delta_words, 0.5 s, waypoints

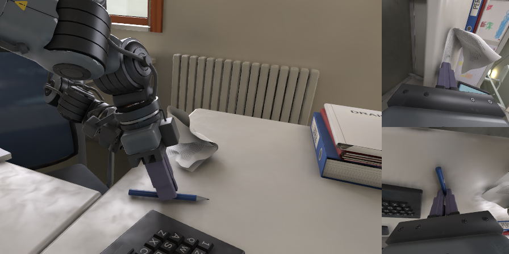R -20 271 407, 35 94 -2, 5 0 100, 9. L -56 277 566, 90 33 -29, 32 -94 -10, 0. Base. Camera 291, 3 36 93, 100 -7 0

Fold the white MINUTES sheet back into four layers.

R right 0 tipaway 0 open 17 L left 1 down 1 tipaway 0 B500500500
